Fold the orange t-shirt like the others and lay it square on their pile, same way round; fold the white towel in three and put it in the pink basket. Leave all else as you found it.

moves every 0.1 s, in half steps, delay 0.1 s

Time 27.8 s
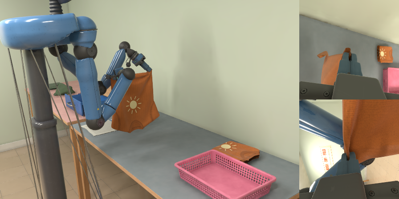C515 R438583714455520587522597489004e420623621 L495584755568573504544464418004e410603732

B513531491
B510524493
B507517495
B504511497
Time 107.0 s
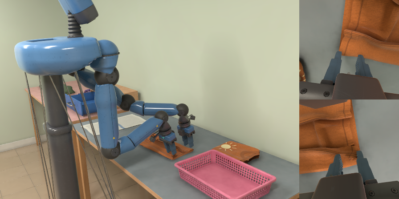C515 R520683637521596517563500422032e443650586 L546684659515598512437501578032e459613666

R500522500 L497524498
R498518499 L498518499
R498512499 L500510500
hold
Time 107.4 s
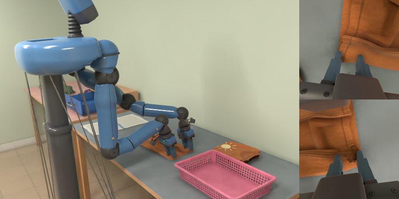C515 R520688637521596517563500422032e442650585 L546688658515598512438500578032e461612665

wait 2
L499502502
R499502502 L500504500
L500506500
R502502501 L500508500
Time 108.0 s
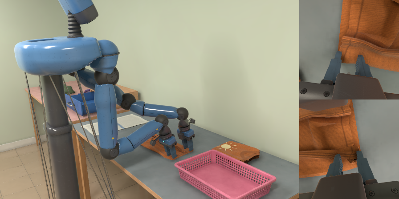C515 R520688638521596517563500422032e442650585 L546689658515598512438500578032e461611665

R502504501 L501508503
L501508503
hold
hold
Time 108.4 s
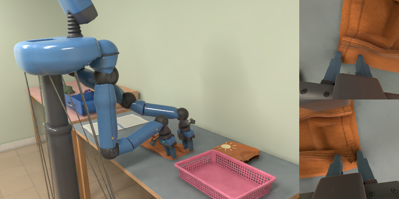C515 R520689638522596518563500422032e442650585 L546689659515598512438500578032e462610665

R502504501500500500497 L499508502500500500496
R501506503 L498508503
R498506503500500500490 L497508505500500500490
R498504503500500500490 L497508505499500502490
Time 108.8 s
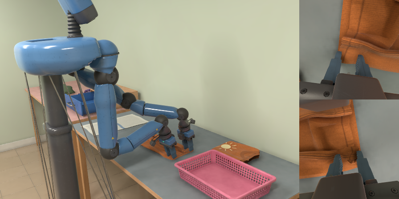C515 R520689638522596518563500422032e442650585 L546689659515598512438500578032e461611665

R498504503499500502497 L495508504499500502497
R497506505 L494508506
R497506505500500500492 L494508506502500501494
R498506503 L494508506
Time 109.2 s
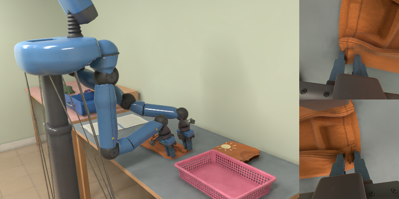C515 R519689639522596517563500422022e442650585 L545689659515598511438501578015e460613666

R498506503502500501493 L496508507500500500496
R498508503 L496508507
R497508505499500502495 L493508507502500501494
R493508507499500502495 L492510509502500501494
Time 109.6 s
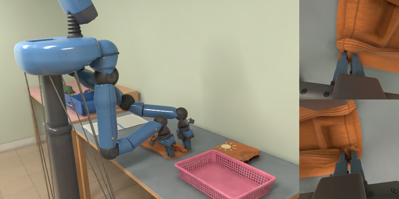C515 R519689639522596518563500422006e442650585 L545689660515598511438501578005e459614666

R493508507 L492510509
hold
hold
hold
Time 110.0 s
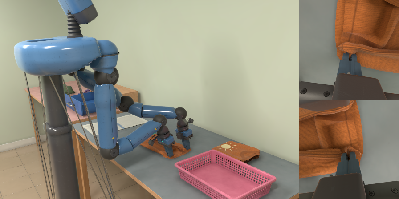C515 R518689640522596518563500422005e442650585 L544689661516598512438501578004e458616667

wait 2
R498500503 L497502505
R495492504502500501500 L493492507
R496484507503500499500 L492484509
R492476509504500498500 L491476511
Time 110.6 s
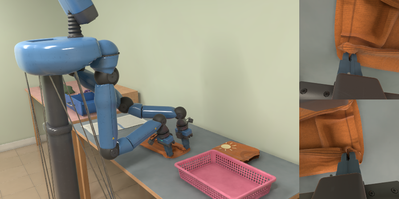C515 R517688641522596519563501422004e442650584 L543688662515598512438500578004e457617667

R490470513507500497500 L489468514501500498500
R486466515508498498500 L485464517
R484464518508498498500 L483462520501498498500
R484462523510500499500 L482462522501498498500
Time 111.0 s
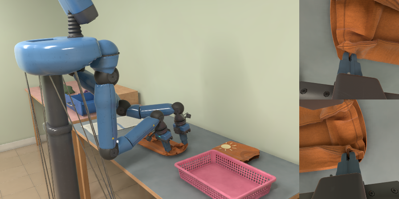C515 R515681644523594523563504423004e441650584 L540681665516598512437500578004e453622669

R481462526512500500500 L480462525501500498500
R479462527512498500500 L479462527501500498500
R476462527512498500500 L478462529499498497500
R475464529513498501500 L475466529500498496500
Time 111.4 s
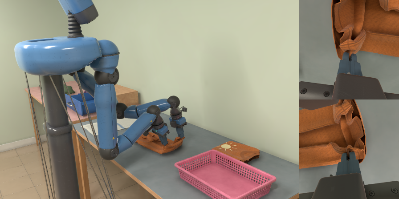C515 R510673650523592531564510424004e441650583 L536673671518598513437501577004e448627671

R476468532513498501500 L475468529
R475472534513498501500 L476472532501498498500
R475474534512498503500 L475474534499498497500
R472476534511498505500 L472476534498498496500
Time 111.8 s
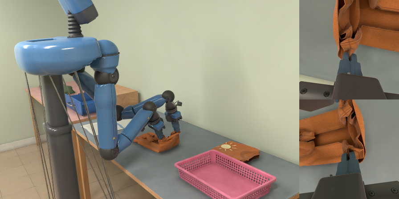C515 R504665657522588541565519426004e441650583 L530665679521597513436503577004e442632675

R472478534511498505500 L471478536498498496500
R471478536513496506500 L471480536498498496500
R471480536513496506500 L472482534
R473484533511498505500 L474484531498498499500
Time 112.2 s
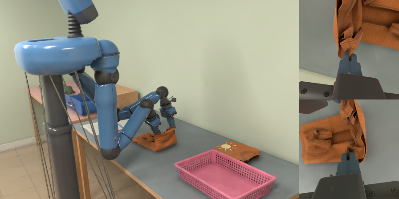C515 R498660665517585549565527430004e443650583 L523660686523597511435507576004e437636679

R476488527510498504500 L478488529497498498500
R481492523508498502500 L480492525
R486494519505500503500 L486494519
R489496514503500502500 L490496513501500498500
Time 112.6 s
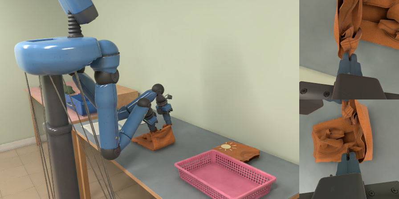C515 R493658671515583554565533432004e443650584 L519658692524596510434509575004e434637681

R494498506
L499498502
L500498500
hold
